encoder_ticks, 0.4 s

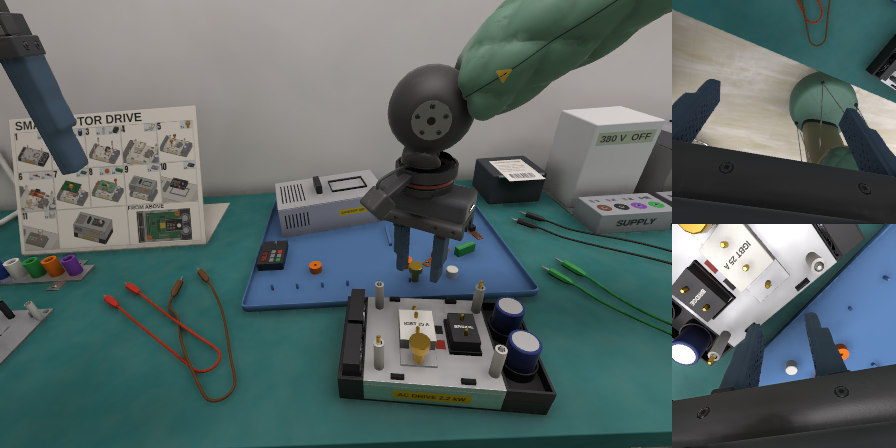R joints 141 10 -130 113 -44 55 113, 614 79 953, -1 0 -100, 70 71 0, 38. L joints 2 123 22 116 130 -95 33, 532 445 1183, 0 0 -100, 0 -100 0, 110. Torso joints 474. Camera 278 228 1251, 84 -10 -53, -16 -98 -7
3654,2165,570,3329,1549,2677,3333,38,2074,3447,2299,3362,3525,973,2426,110,474

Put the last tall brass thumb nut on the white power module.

3559,2224,622,3283,1443,2749,2961,38,2074,3447,2299,3362,3526,972,2426,110,474
